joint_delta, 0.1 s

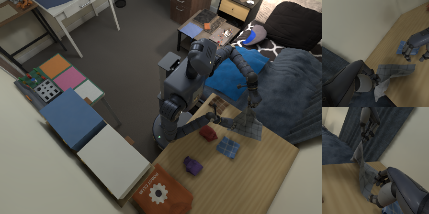R joints 6 10 -56 118 -19 -60 38, 402 93 57, 30 26 -92, 84 39 38, 30, tips 15 24 124, 21 69 125, 4 69 125, -13 70 121, -27 72 110. L joints 1 66 -7 130 60 -55 9, 444 261 156, 13 -8 -99, -84 53 -16, 0, tips 14 -46 124, 22 -51 126, 5 -49 125, -12 -47 122, -27 -49 110. Torso joints 721. Base. Camera 301 -566 1310, -29 33 -90, 79 62 -3

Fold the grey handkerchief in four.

R476491497476457539526500t500501500i500500500m500500500r500500500l500501500 L530492484511494472518500t505469483i497521490m500509495r500499500l500500500 B500500500
